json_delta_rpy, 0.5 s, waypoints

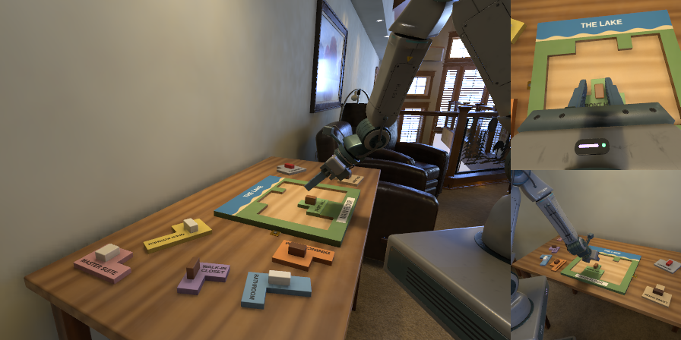R 449 275 86, 42 54 -73, 79 -61 0, 33. Camera -272 588 347, 94 -18 -27, -19 -98 1

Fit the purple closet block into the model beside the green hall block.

{"arm": {"position": {"x": -127.3, "y": 139.6, "z": 14.9}, "rotation": {"roll": -0.6, "pitch": 0.1, "yaw": 8.7}, "grip": 0.50}}
